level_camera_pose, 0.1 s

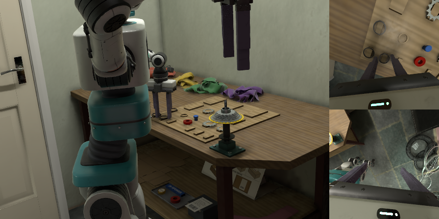R 140 190 885, 0 100 0, 6 0 -100, 128. L -55 622 1773, -1 100 0, 91 1 -42, 49. Base. Camera 650, -3 32 95, 100 8 0
R535547471500600500506500400128 L486656693499600500591501458049 B500500500

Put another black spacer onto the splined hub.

L486656693499600500591501458030
